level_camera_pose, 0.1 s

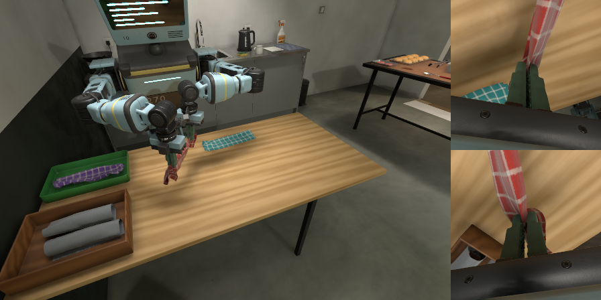R -218 506 622, -5 100 6, 97 7 -24, 6. L -173 508 805, -8 100 -3, -97 -7 23, 3. Base. Camera 681, -2 59 81, 100 4 0
R445626405495600506597507476006 L457627451492600497403493523003 B500500500

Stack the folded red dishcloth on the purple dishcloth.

R445626405495600505597507476004 L457627451492600497403493523002 B499498465
